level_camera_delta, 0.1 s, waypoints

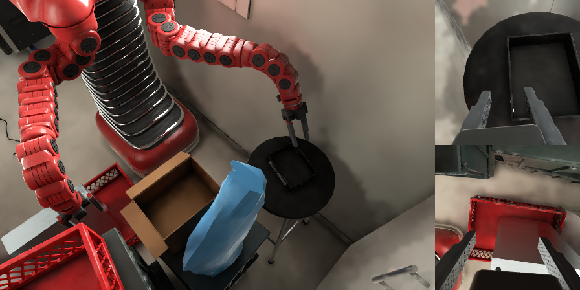R -417 1005 303, -1 100 1, -72 1 -70, 80. L 298 1000 584, 30 80 -52, -87 0 -50, 42. Camera 1729, 0 87 49, 100 0 0

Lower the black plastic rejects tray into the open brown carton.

R500499500499499499500 L510520480
